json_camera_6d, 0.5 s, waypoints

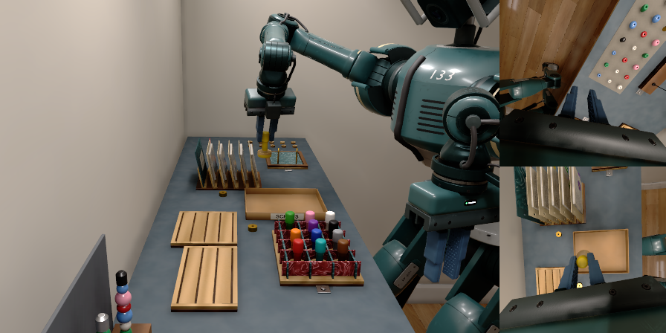R 38 -75 1092, -8 77 63, 98 -5 20, 19. L 256 137 597, -3 95 32, -95 7 -30, 20. Base. Camera 466, 2 -95 -32
{"right": {"position": [0.038, -0.075, 1.092], "rotation": [-0.185, -0.634, 0.750, 0.979, -0.054, 0.196], "gripper": 0.019}, "left": {"position": [0.256, 0.137, 0.597], "rotation": [0.309, 0.310, -0.899, -0.950, 0.072, -0.302], "gripper": 0.020}, "base": [0.000, 0.000, 0.000]}

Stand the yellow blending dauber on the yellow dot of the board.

{"right": {"position": [0.076, -0.011, 0.936], "rotation": [-0.187, -0.629, 0.754, 0.979, -0.055, 0.197], "gripper": 0.013}, "left": {"position": [0.256, 0.137, 0.597], "rotation": [0.309, 0.311, -0.899, -0.950, 0.072, -0.302], "gripper": 0.020}, "base": [0.000, 0.000, 0.000]}
